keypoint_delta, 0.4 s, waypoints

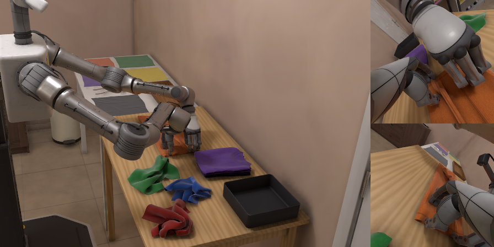R -44 948 1657, -1 100 3, -31 -3 95, 41, tips 14 21 134, 25 79 135, 7 79 135, -12 78 132. L 50 949 1692, 0 100 0, -35 0 94, 42, tips 14 -22 134, 25 -80 135, 6 -80 135, -12 -78 132. Base. Camera 1747, 2 44 90, 100 -4 0

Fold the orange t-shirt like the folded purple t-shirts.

R499504505489499529507501475t502520497i499488499m500492499r500493500 L499504506507500474489500526t501481496i499512498m500506499r500506500 B500500500
